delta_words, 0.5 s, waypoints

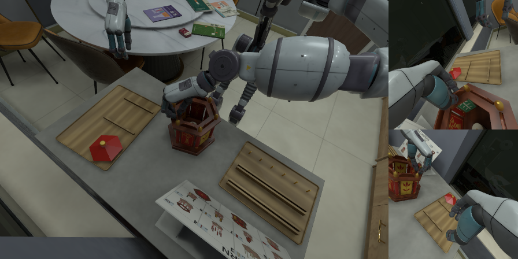R -240 455 647, 0 100 0, -19 0 -98, 38, tips 22 29 153, 34 87 155, 9 88 155. L -21 511 393, -9 100 0, 98 9 20, 1, tips 21 -45 153, 33 -67 154, 9 -66 155. Base. Camera 704, 8 85 53, 100 -9 0

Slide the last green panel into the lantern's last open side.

R left 21 down 37 near 101 tipaway 0 close 1t500500500i499500499m500500500 L near 1 tipaway 0 open 17t500511500i500488500m500486500 B500500500
